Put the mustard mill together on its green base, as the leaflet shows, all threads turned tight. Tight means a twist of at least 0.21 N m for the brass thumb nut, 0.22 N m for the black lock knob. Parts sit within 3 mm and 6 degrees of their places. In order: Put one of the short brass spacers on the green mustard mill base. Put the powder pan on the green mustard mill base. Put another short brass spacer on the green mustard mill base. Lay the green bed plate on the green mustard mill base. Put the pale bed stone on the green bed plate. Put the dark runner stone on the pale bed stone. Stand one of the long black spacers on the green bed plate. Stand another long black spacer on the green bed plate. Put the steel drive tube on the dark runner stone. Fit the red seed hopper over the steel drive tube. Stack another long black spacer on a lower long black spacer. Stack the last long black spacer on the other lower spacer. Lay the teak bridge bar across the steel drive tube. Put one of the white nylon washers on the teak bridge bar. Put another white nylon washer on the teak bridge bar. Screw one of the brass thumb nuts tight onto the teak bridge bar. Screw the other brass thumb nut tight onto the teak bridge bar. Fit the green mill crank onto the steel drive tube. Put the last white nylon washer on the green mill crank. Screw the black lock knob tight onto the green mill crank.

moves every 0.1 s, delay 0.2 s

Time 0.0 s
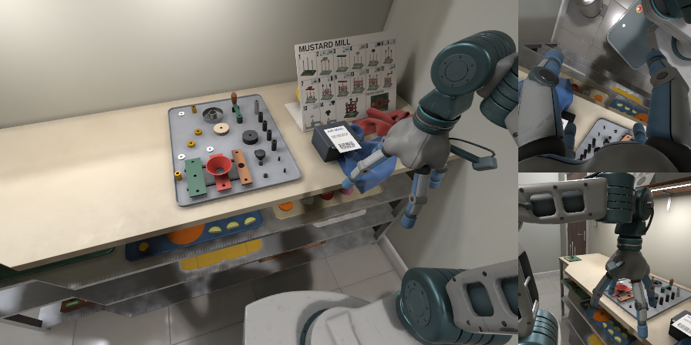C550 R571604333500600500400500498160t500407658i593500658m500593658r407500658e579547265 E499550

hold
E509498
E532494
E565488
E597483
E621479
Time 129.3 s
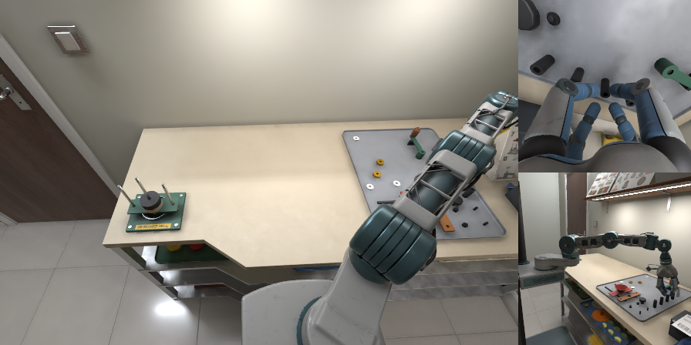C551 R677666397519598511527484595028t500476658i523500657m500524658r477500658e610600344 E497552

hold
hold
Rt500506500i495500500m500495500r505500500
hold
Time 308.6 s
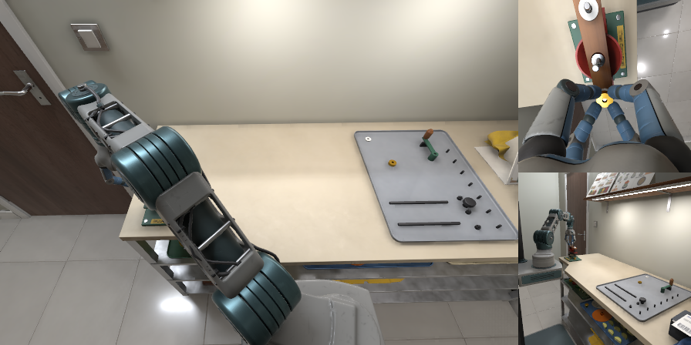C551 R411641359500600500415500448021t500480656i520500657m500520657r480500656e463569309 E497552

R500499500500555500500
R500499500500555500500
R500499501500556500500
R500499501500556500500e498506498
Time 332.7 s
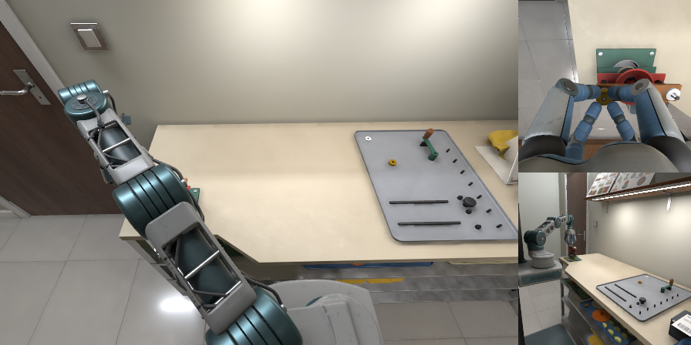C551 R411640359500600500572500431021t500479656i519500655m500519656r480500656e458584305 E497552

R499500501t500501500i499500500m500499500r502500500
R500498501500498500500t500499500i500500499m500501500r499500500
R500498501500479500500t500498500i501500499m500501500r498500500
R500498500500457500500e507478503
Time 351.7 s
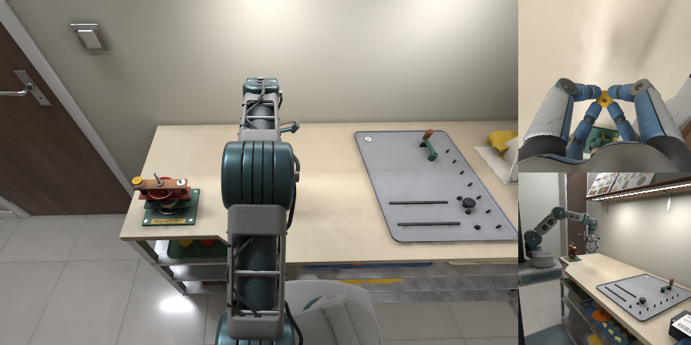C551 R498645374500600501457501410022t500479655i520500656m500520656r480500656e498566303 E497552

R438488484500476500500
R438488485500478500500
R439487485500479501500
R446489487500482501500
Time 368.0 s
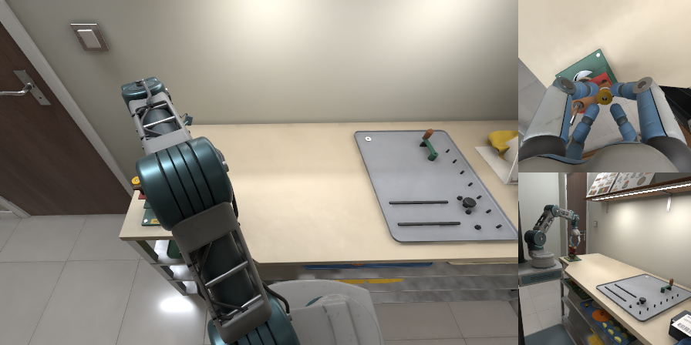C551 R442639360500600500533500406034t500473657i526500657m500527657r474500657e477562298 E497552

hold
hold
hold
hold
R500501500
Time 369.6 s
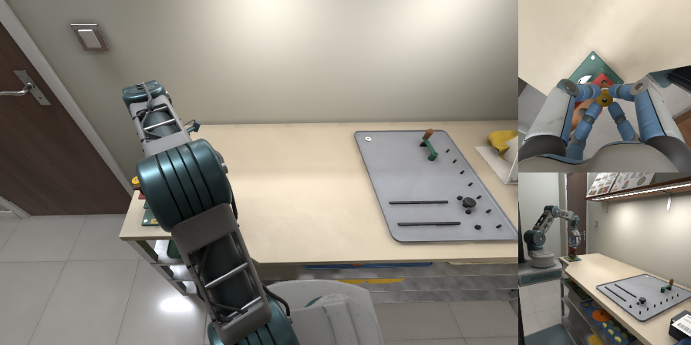C551 R442640359500600500492500400023t500479657i521500657m500521657r479500657e477563298 E497552

R500499500500555500500
R500499500500555500500t500508496e499503500
R501499500500556500500
R501499500500556500500
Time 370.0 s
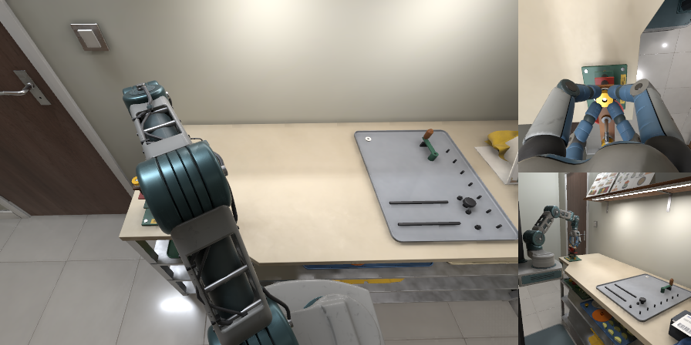C551 R442641359500600500421500439021t500480657i520500656m500520656r480500656e477563297 E497552

R500499500500556500500
R500499500500556500500e499503500
R500499500500555500500
R500499500500555500500
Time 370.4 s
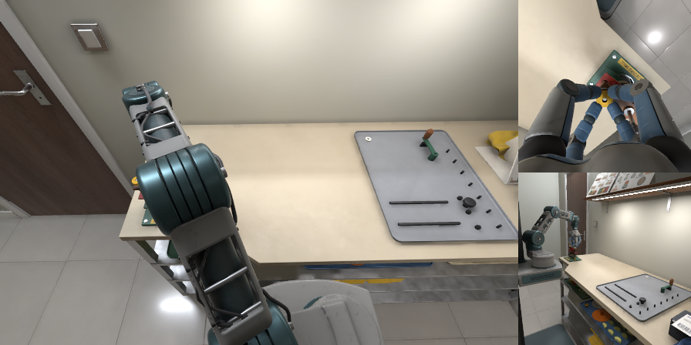C551 R442641359500600500402500518021t500480656i520500656m500520656r480500656e476564297 E497552

R500499500500556501500
R500499500500556501500e501503500
R500499500500556500500
R500499500500556500500
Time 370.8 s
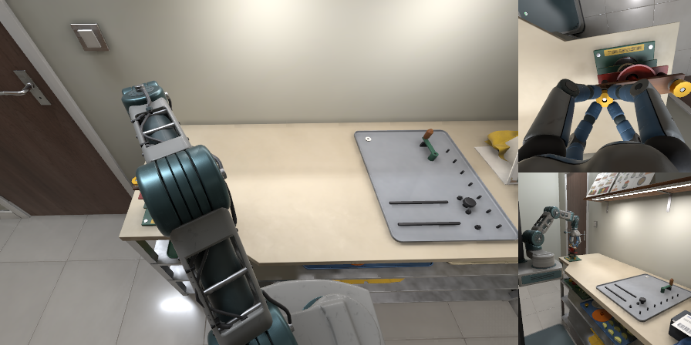C551 R442641359500600500447500585021t500480656i520500656m500520656r480500656e476565297 E497552

R500499500500555500500
R500499500500555500500e500504499
R500499500500556500500
R500499500501556500500
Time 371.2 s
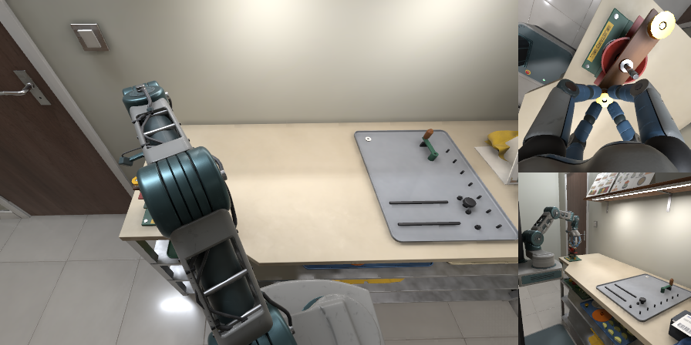C551 R442641359500600500527500596021t500480656i520500656m500520656r480500656e476565297 E497552

R500499500501556500500
R500499500500556501500
R500499500500555501500e501503500
R500499500500555500500
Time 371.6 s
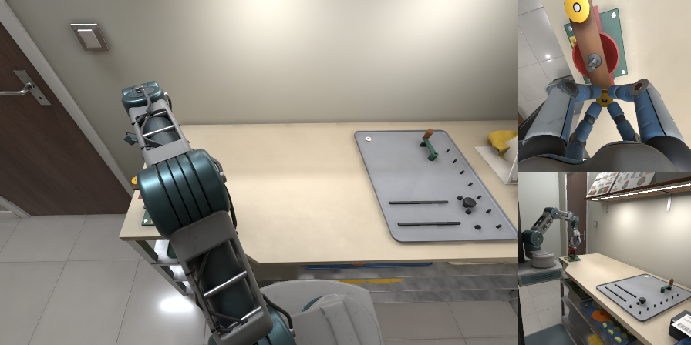C551 R442641359501600500590499544021t500480656i520500656m500520656r480500656e476566297 E497552

R500499500500556500500
R500499501500556500500
R500499500500543500500e500502500
R500499500500521500500
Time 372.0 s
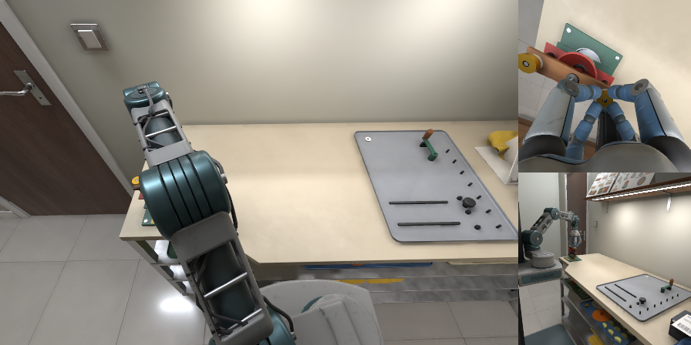C551 R442641359500600500593500464021t500480656i520500656m500520656r480500656e476567297 E497552

hold
hold
R500496500t500506497i490500495m500490495r510500495
R500494500500496500500t500502499i497500498m500497498r503500498
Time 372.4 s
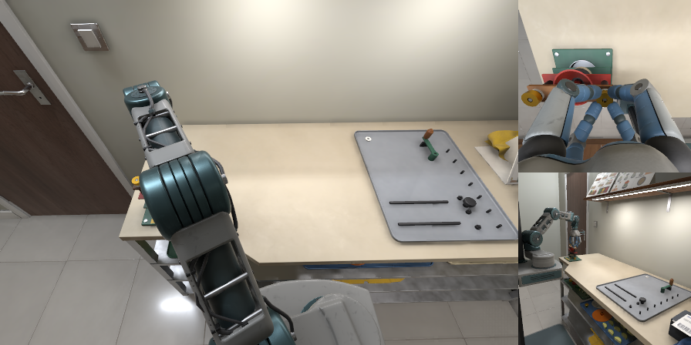C551 R442641359500600500572500431021t500480656i520500656m500520656r480500656e476567297 E497552

R500494500501477500500t500499500i501500500m500501500r499500500
R501495500501457500500t500497500i503500500m500503500r497500500
R501499500500447500500t500496500e500500501
R500502501499444500500t500496501i504500501m500504501r496500501
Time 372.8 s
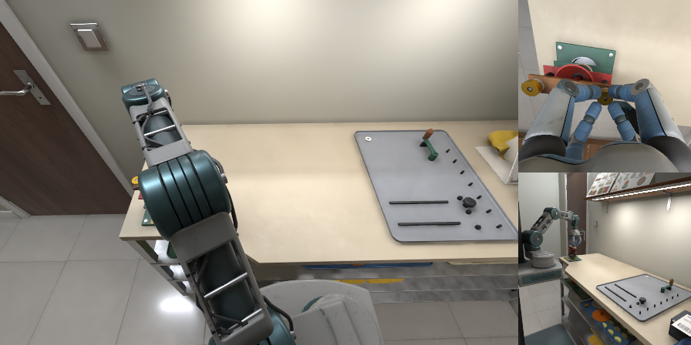C551 R441639360500600501586500449022t500480656i521500656m500521656r480500656e476566297 E497552

R500501499500444500500t500497501i503500501r497500501
R501500499500444500500m500502501r497500501
R501500500500444500500m500502500e500500501
R500500501500445500500t500499500i501500500
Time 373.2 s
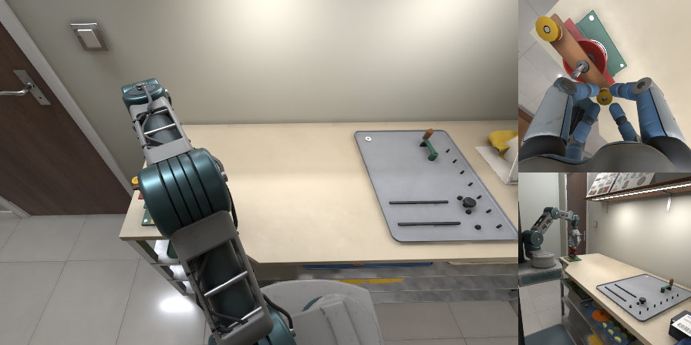C551 R441639359500600500596500529031t500475657i525500657m500525657r476500657e476566297 E497552

R500500500500445500500i501500500m500501500
R500499500500444500500e500500500
R500500500500444500500
R500500499500445500500
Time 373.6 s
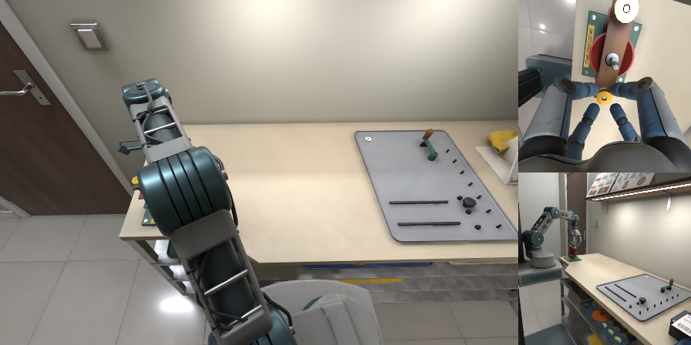C551 R442639360500600500543500590033t500474657i526500657m500526657r474500657e476565297 E497552

R501500500500445499500
R500500500500444499500e498501500
R500500500500444500500
R500500500500444500500
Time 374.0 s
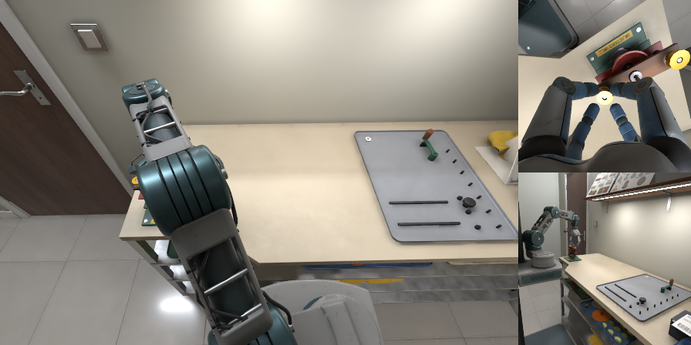C551 R442639360500600500462500592034t500474657i526500657m500526657r474500657e476564297 E497552

R501500500500445500500
R500500500500445500500e500501500
R500499500500444500500
R500499500500444500500
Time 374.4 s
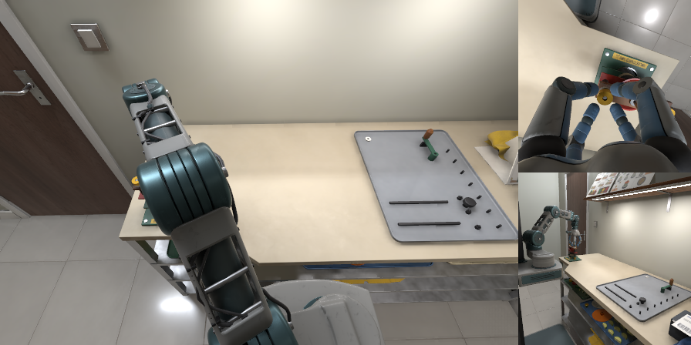C551 R442639359500600500406500534034t500474657i526500657m500526657r474500657e477564297 E497552

R500500500500445500500
R500500500500445500500
R500500500500444500500e500501499
R500500500501444500500
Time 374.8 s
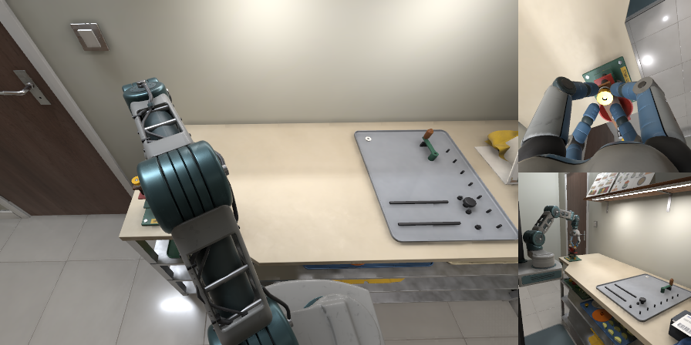C551 R442639359500600500412499453034t500474657i526500657m500526657r474500657e477563297 E497552

R500500500501445500500
R500500500500445500500
R501500500500444500500
R500499500500448500500e500500499
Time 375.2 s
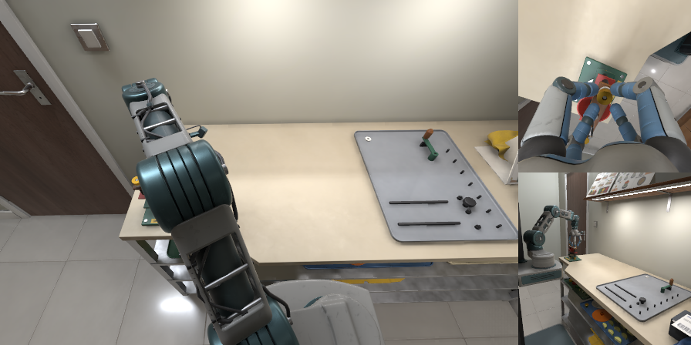C551 R442639360500600500475500403034t500474657i526500657m500526657r474500657e477563298 E497552

R500499500500468500500
R500500500500488500500
hold
hold
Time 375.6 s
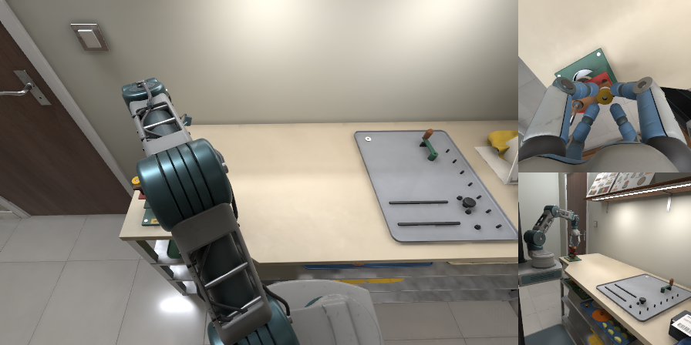C551 R442639360500600500534500406034t500474657i526500657m500526657r474500657e477563298 E497552

R500503499t500504500i496500500m500495500r505500500
R500505500500504500500
R501504500500524500500t500504500i496500500m500495500r505500500
R501501500500544500500t500501500i498500499m500498499r503500499
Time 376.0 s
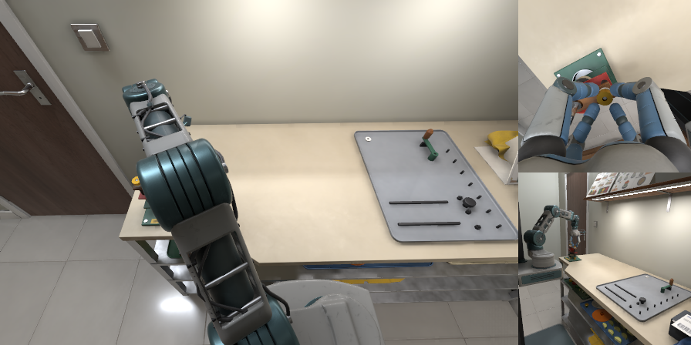C551 R442640359500600500534500406029t500476657i524500657m500524657r476500658e477562298 E497552

R500500500500554500500t500504498i493500497m500493497r507500497e500503498
R500500501500556500500t500507496i488500494m500488494r513500493
R500499500500556499500t500509496i486500493m500486493r516500492
R500499500500555500500r515500493
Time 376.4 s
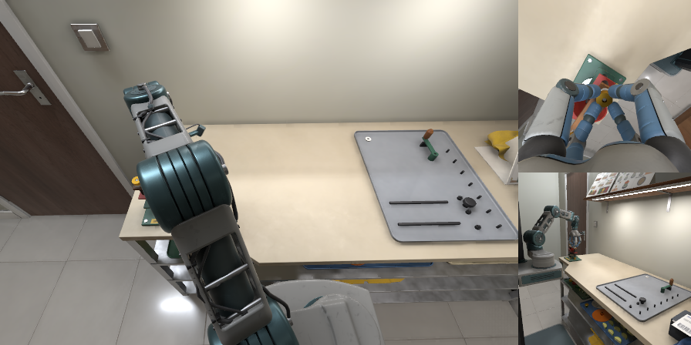C551 R442641359500600500471500404023t500479657i521500656m500521657r479500657e477563298 E497552

R501499500500555500500i487500494r514500493e500503499
R501499500500556500500
R500499500500556500500
R501499500500556500500
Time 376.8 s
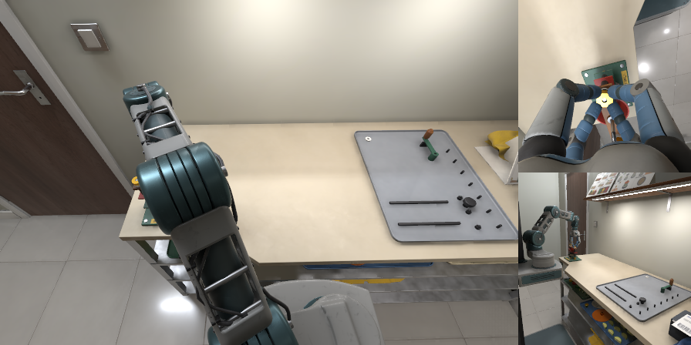C551 R442641359500600500410500457021t500480656i520500656m500520656r480500657e477564297 E497552

R501499500500556500500e499504500
R500499500500556500500
R501499500500556500500
R501499500500555500500
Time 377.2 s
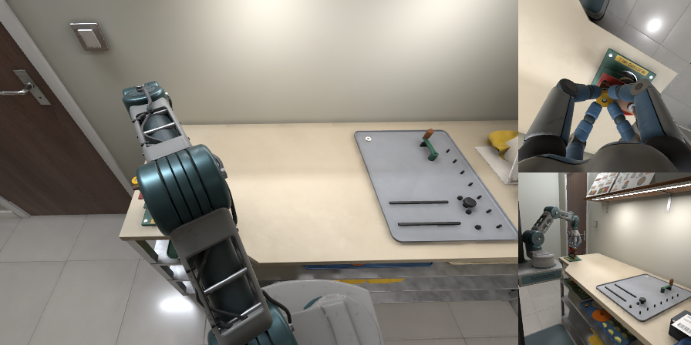C551 R442641359500600500408500538021t500480656i520500656m500520656r480500657e476564297 E497552

R500499500500555500500
R500499500500556501500e501504499
R500499500500556501500
R500499500500555500500
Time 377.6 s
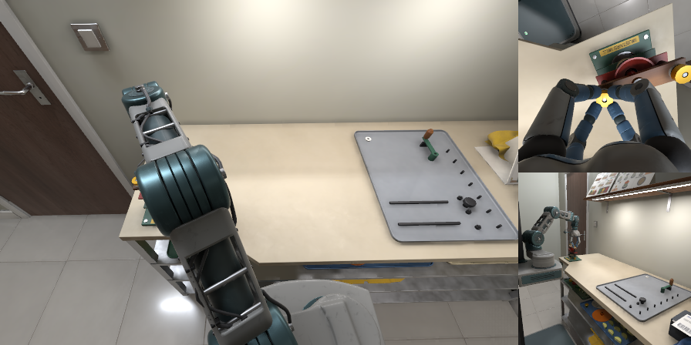C551 R442641359501600500466500594021t500480656i520500656m500520656r480500657e476565297 E497552

R500499500500555500500
R500499500500556500500e500502500
R500499500500556500500
R500499500500556500500
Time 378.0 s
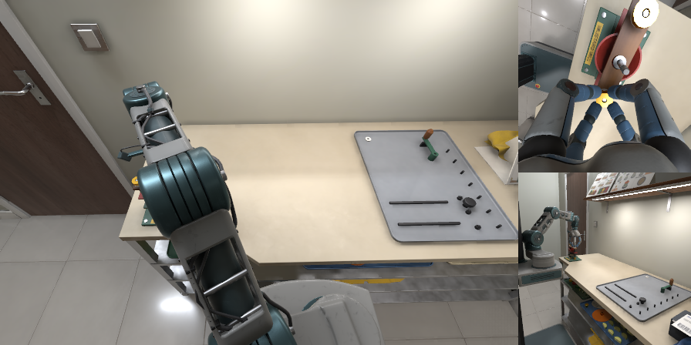C551 R442641359500600500546500589021t500480656i520500656m500520656r480500657e476566297 E497552

R500499500501556500500e500502497
R500499500501556500500
R500499500500555500500
R500499500500555500500
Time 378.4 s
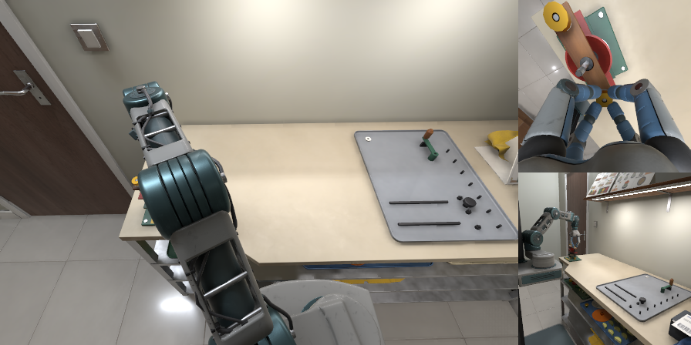C551 R442641359500600500597500525021t500480656i520500656m500520656r480500657e476566297 E497552

R500499500500556500500e500501500
R500499500500552500500
R500499500500533500500
hold
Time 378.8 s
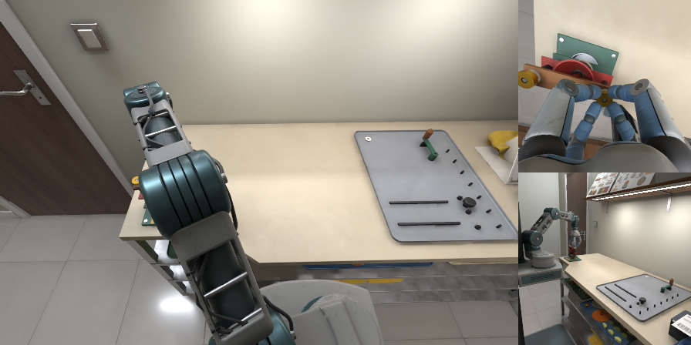C551 R442641359500600500584500446021t500480656i520500656m500520656r480500657e476567297 E497552

Rt500506497i489500495m500490495r512500494
Rt500504498i492500496m500492497r509500496
R500499500500500500500
hold
R500498500t500502499i495500498m500496498r505500498
R500495500t500501500i499500500m500500499r501500500
R500494500500488500500t500498500i502500500m500502500r498500500
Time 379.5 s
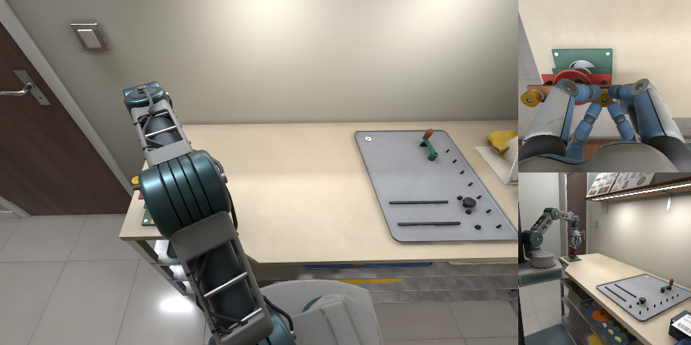C551 R442641359500600500572500431022t500479656i521500656m500520657r480500657e476567297 E497552

R500495500500465500500t500497500i503500500m500502500r497500500e500500499
R501500500500450500500i502500500m500502500e500502499
R501501500500445500500t500498500i503500500m500503500r496500500
R501500500500444500500t500498501i502500501m500503501
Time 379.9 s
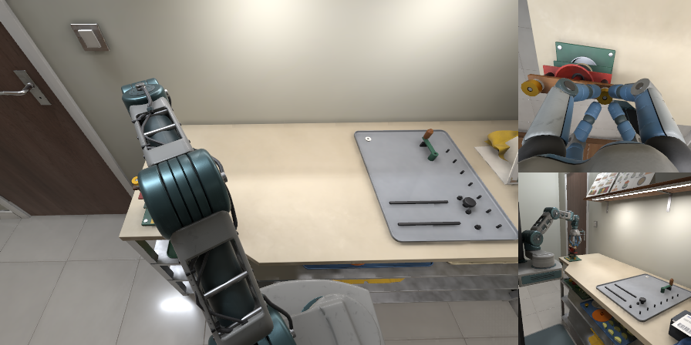C551 R441639360500600500586500450026t500477656i522500656m500522657r478500657e476566297 E497552

R500500500500444500500t500498501i502500501
R500500500500444500500i502500501e500501500
R500500500500445500500m500501500r499500500
R500500500500445500500m500501500
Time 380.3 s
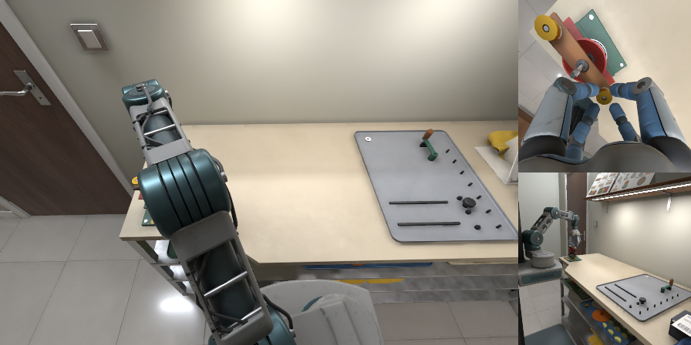C551 R442640359500600500596500529032t500475657i525500657m500525657r474500657e476566297 E497552

R500500501500444500500
R500500500500444500500e500500500
R500500500499445500500
R500500499500445500500
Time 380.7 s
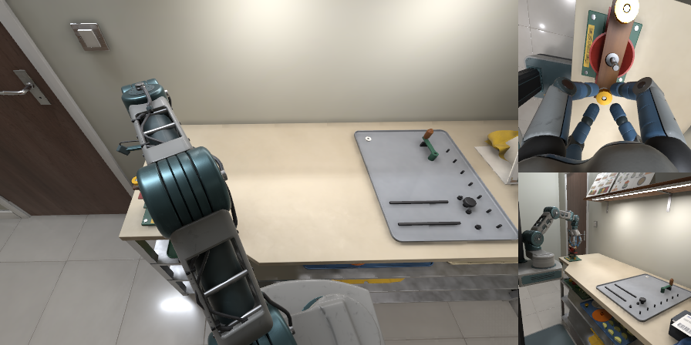C551 R442639360500600500543500591033t500474657i526500658m500526658r474500657e476565297 E497552

R501500501500444500500
R501499500500444500500e500502500
R500500500500445500500
R500500499500445499500
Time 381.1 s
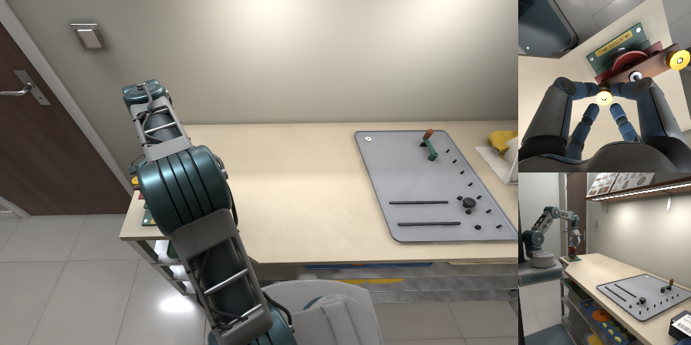C551 R442640360500600500462500592033t500474657i526500658m500526658r474500657e477564297 E497552

R500500500500444499500
R500500500500444500500
R500500500500444500500e500499500
R500499500500445500500
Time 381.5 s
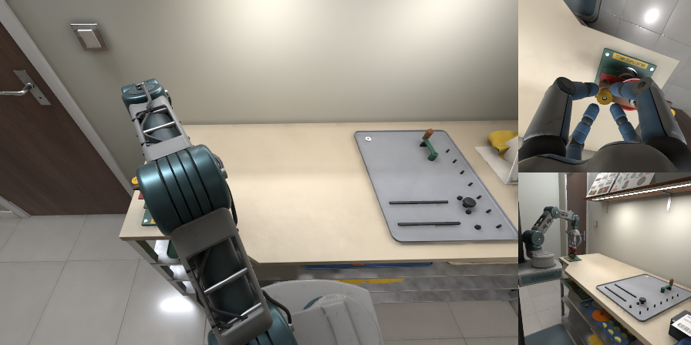C551 R442640360500600500406500534033t500474657i526500658m500526658r474500657e476564297 E497552

R500500500500445500500
R500500500500444500500e500499499
R501500500500444500500
R500499499500445500500
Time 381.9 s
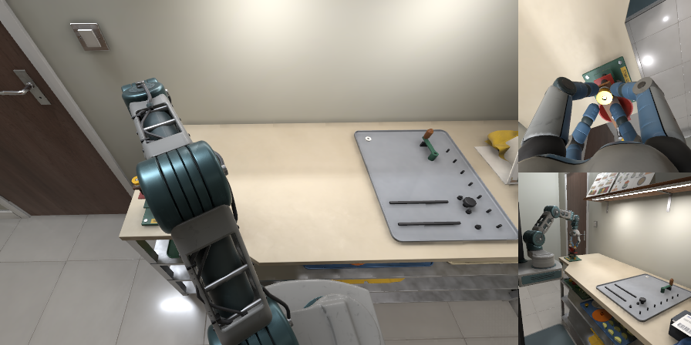C551 R442639360500600500412500453033t500474657i526500658m500526658r474500657e477563298 E497552

R500500501500445500500
R500500500500444500500e500500499
R501500500500444500500
R499499500500455500500e501493502
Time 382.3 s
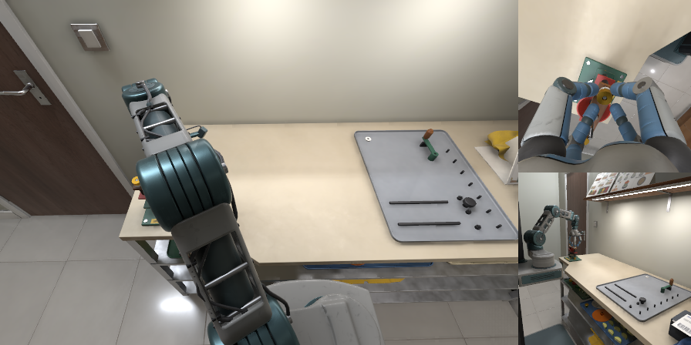C551 R441640359500600500475500403033t500474657i526500658m500526658r474500657e477562298 E497552

R499499501500473500500e506481508
R499500501500485500500e512476514
R501500501500489501500e518479517
R501500500500490501500e520485518
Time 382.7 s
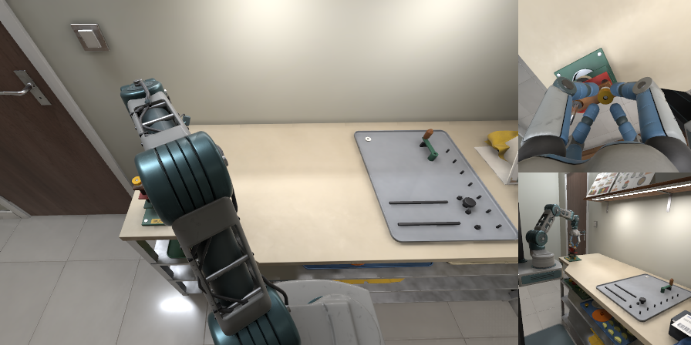C551 R441639360500600500538500408033t500474657i526500658m500526658r474500657e477559300 E497552

R501500499500490500500e520491518
R500500499499489500500e519495518
R500500500499489501500e518497518
R500499500499490501500e518499518
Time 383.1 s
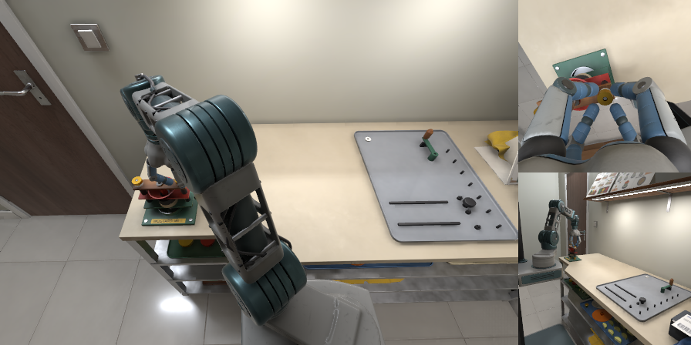C551 R441640360501600501553500415033t500474657i526500658m500526658r474500657e485552307 E497552

R500499500500490500500e518501518
R500500500500490500500e517502517
R500500499499493501500
hold
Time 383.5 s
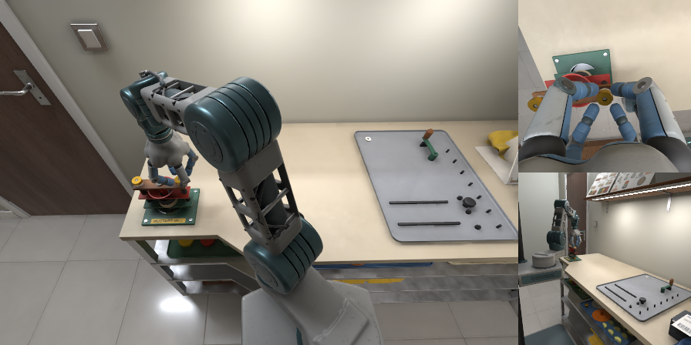C551 R442639360501600501565500424033t500474657i526500658m500526658r474500657e493551314 E497552

hold
hold
R500503500t500505500i495500500m500495500r504500500
R500505499500504500500
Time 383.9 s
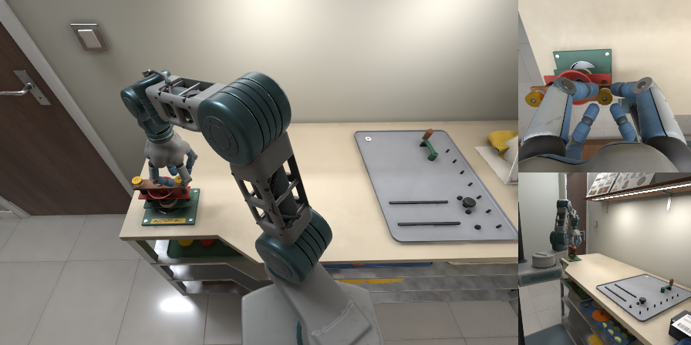C551 R442639360500600500570500428033t500474657i526500658m500526658r474500657e495552317 E497552

R500504499500523500500t500505500i495500500m500495500r504500500
R500501500500544500500t500501500i498500500m500498500r501500500
R500500500500554500500t500504498i493500497m500492497r506500498
R500501500500556500500t500508495i487500493m500486493r512500494
